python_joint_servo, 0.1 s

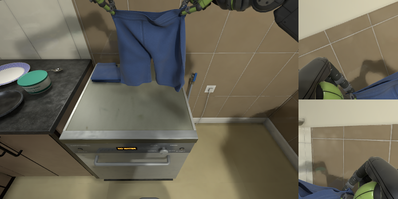R joints 99 47 -73 87 94 -35 40, 617 -112 420, 27 74 -62, 86 9 50, 0, tips 14 38 123, 17 52 124, 7 45 63, -10 43 56, -22 42 51. L joints 137 40 -119 94 77 -32 68, 615 118 423, 47 -38 -80, -85 7 -53, 0, tips 15 -38 125, 17 -50 125, 6 -45 63, -10 -43 56, -22 -42 51. Torso joints 408. Base. Head 0 46. Camera 103 0 528, 69 0 -72, 0 -100 0
right.servo_j([1.735, 0.823, -1.274, 1.517, 1.643, -0.616, 0.696])
right.gripper.move(0.000)
right.move_thumb(0.014, 0.038, 0.123)
right.move_index(0.017, 0.052, 0.124)
right.move_middle(0.007, 0.045, 0.063)
right.move_ring(-0.010, 0.043, 0.056)
right.move_little(-0.022, 0.042, 0.051)
left.servo_j([2.392, 0.700, -2.077, 1.637, 1.347, -0.550, 1.193])
left.gripper.move(0.000)
left.move_thumb(0.015, -0.038, 0.125)
left.move_index(0.017, -0.050, 0.125)
left.move_middle(0.006, -0.045, 0.063)
left.move_ring(-0.010, -0.043, 0.056)
left.move_little(-0.022, -0.042, 0.051)
torso.move(0.408)
base.move(0.000, 0.000, 0.000)
head.move(0.000, 0.801)

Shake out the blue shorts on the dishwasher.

right.servo_j([1.718, 0.788, -1.271, 1.433, 1.749, -0.607, 0.537])
right.move_thumb(0.020, 0.074, 0.104)
right.move_index(0.024, 0.020, 0.104)
right.move_ring(-0.010, 0.042, 0.056)
right.move_little(-0.021, 0.041, 0.052)
left.servo_j([2.354, 0.680, -2.074, 1.587, 1.353, -0.516, 1.160])
left.move_thumb(0.021, -0.079, 0.102)
left.move_index(0.025, -0.014, 0.101)
left.move_little(-0.021, -0.041, 0.051)
